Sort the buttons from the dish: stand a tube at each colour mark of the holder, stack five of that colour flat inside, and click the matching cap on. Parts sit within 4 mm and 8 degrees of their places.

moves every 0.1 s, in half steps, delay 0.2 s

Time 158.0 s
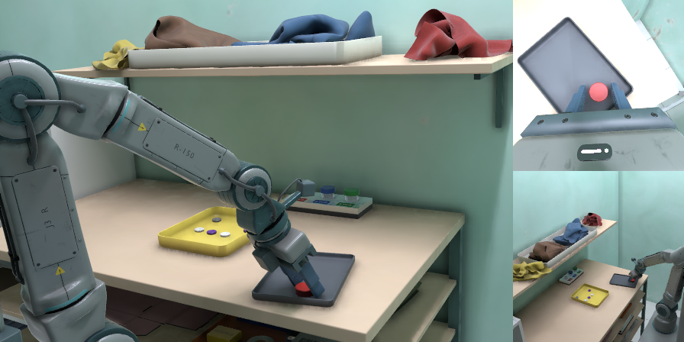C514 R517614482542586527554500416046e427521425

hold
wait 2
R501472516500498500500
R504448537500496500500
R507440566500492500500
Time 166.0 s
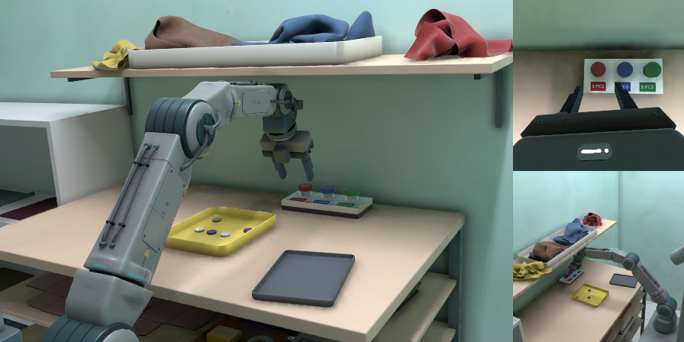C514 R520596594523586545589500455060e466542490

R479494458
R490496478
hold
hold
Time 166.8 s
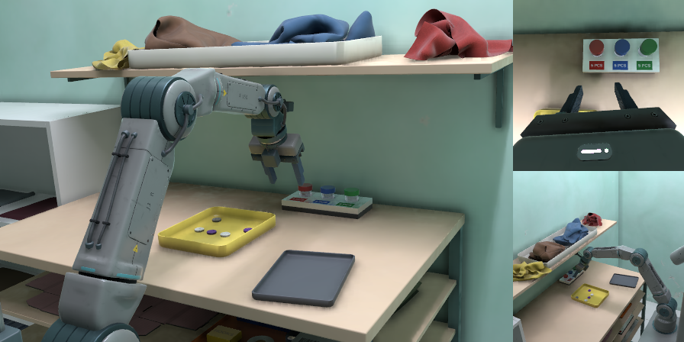C514 R515595585523587545589500454060e461535482

hold
hold
hold
hold
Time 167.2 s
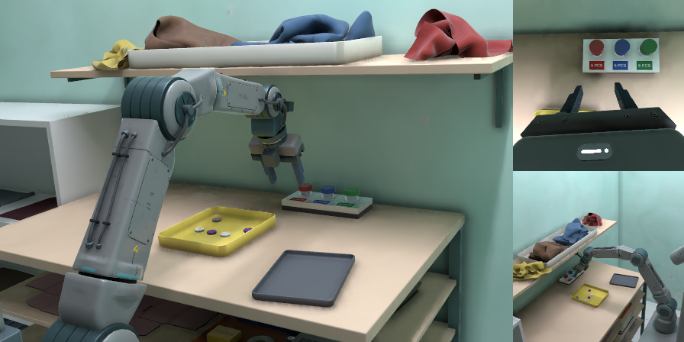C514 R515595585523587545589500454060e461535482

hold
hold
hold
hold
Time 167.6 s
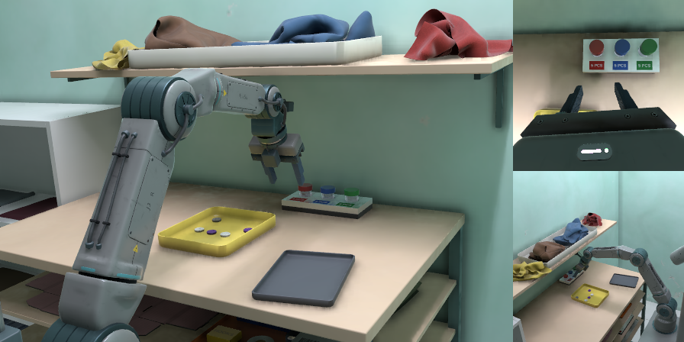C514 R515595585523587545589500454060e461535482

done
